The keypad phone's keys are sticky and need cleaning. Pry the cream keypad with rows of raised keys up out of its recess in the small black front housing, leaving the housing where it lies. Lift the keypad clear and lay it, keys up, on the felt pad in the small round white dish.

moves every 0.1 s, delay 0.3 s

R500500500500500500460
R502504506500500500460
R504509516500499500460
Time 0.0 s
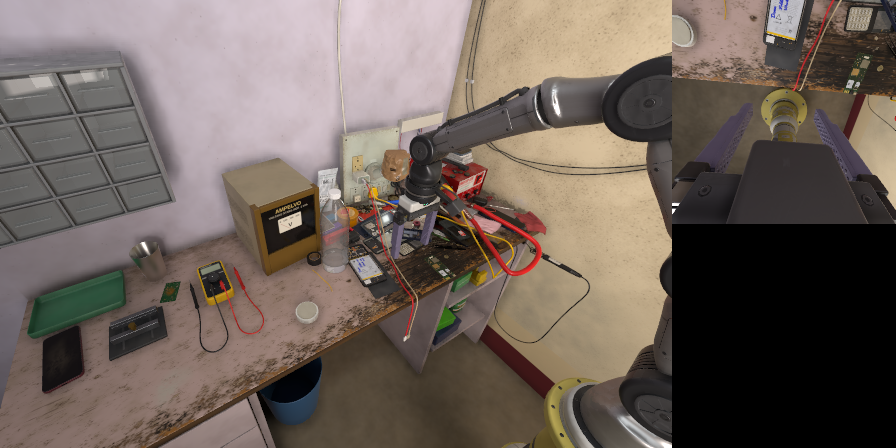C538 R543619379500600500586500552080e580520327

R506516528500499500460
R508521539500499500460
R510524544500498500472
R511525546500498501500
R511525546
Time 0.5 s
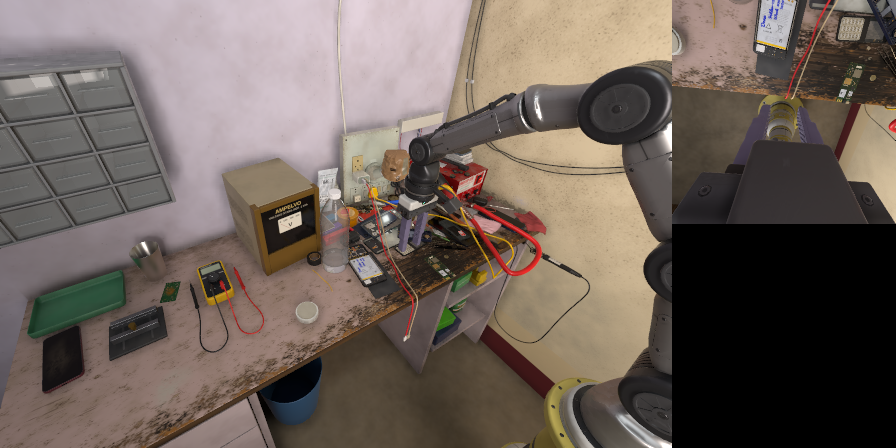C538 R545624388500600500585500552027e579524333

R510525545501499500500
R510525545501498500500
R510525546
R509521539500499500500
R507516528
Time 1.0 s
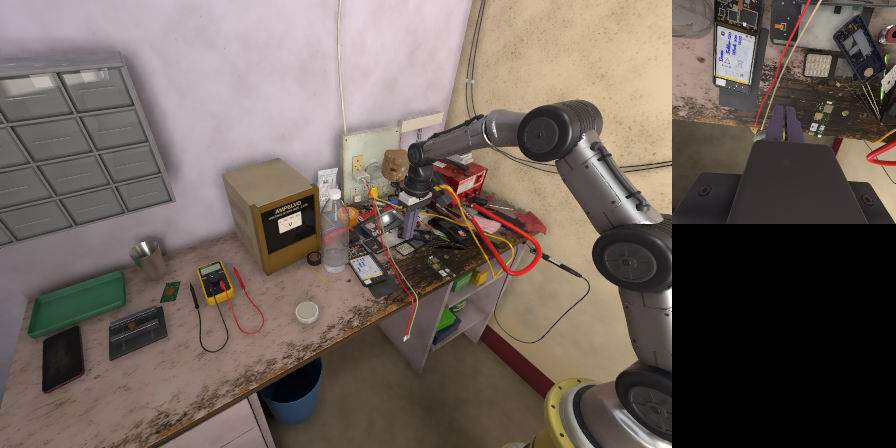C538 R550638413499600499584501555003e578539353

R504509517501499500500
hold
R500500502
hold
hold
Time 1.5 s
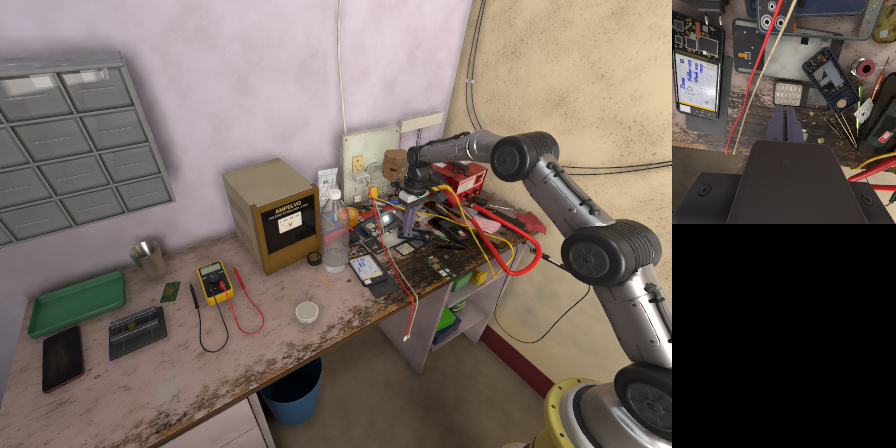C538 R554646429499600499582501557003e578555367

R499512499
R498532498
R498538497
R499530498
R499519499
R499513500
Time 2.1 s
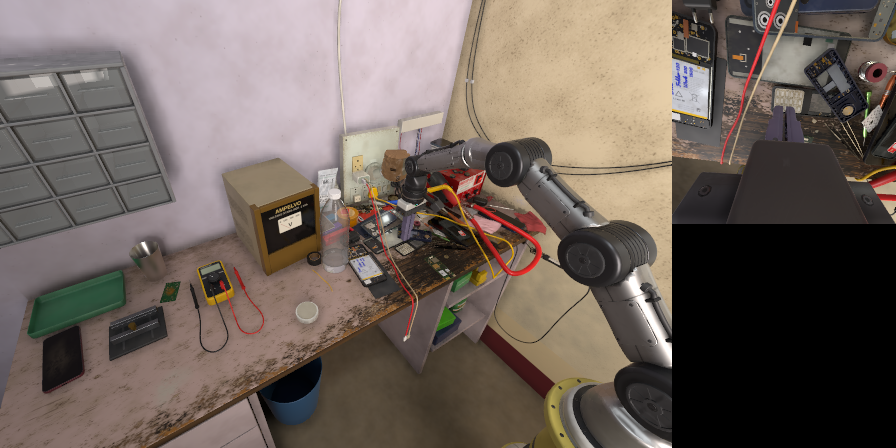C538 R554655428499600499582501557003e578558368

R500508500
R500506499
R500504499
hold
hold
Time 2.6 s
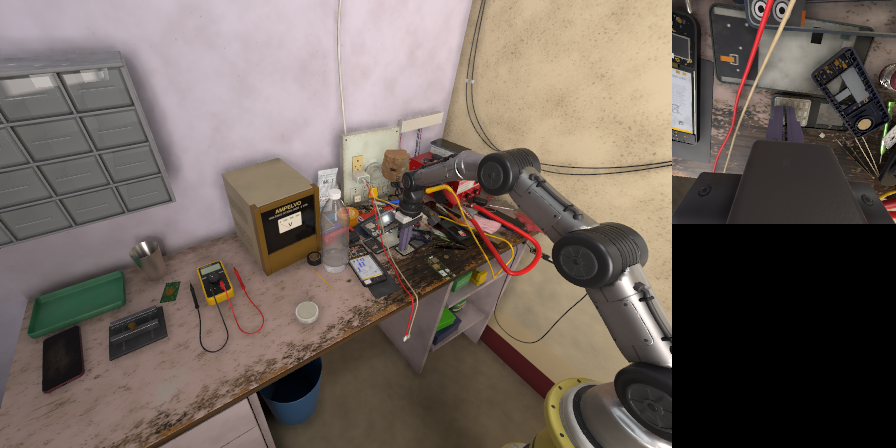C538 R553664428499600499582501557003e576564370

R500500500
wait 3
R500501500500500500505
R501502500500500500507
hold
R502502500500500500504
hold
R502502500500500500504
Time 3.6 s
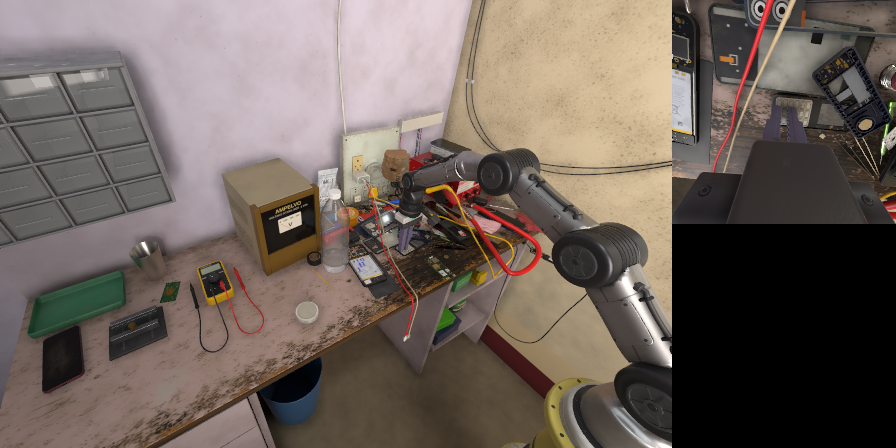C538 R553664428499600499582501557008e576564370

R503502501
R503502501500500500505
R502502501
R502502501499500500503
R503502501
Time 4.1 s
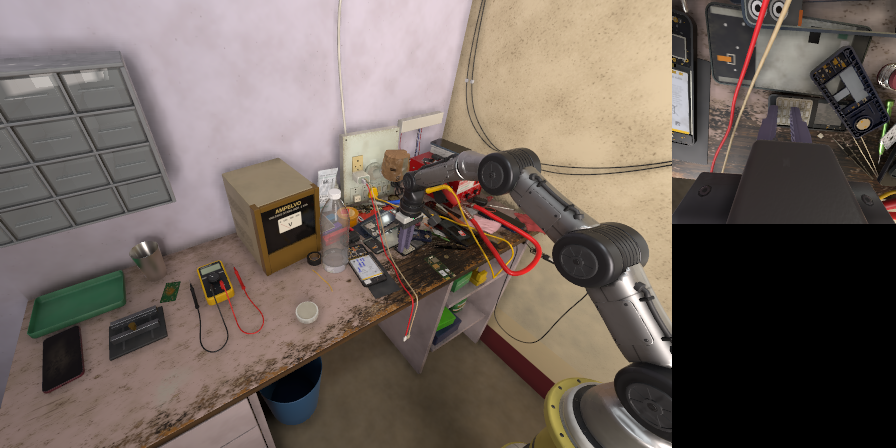C538 R554664429499600500582501557016e577564370

R502502500500500500500
R501502500
hold
hold
R501502500500500500504
